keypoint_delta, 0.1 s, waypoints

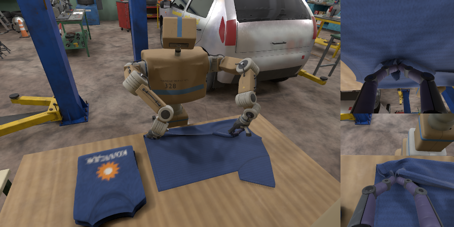R -75 758 813, -16 80 58, 97 0 26, 0, tips 0 -11 146, 0 5 147. L 397 753 840, -9 94 32, -96 0 -26, 0, tips 0 10 143, 0 -5 142. Base. Camera 1574, 1 59 81, 100 -2 0

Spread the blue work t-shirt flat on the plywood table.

R501505497499497502499497502t500530482i500460469 L501508497499499502499499502t500478488i500528482 B499500500
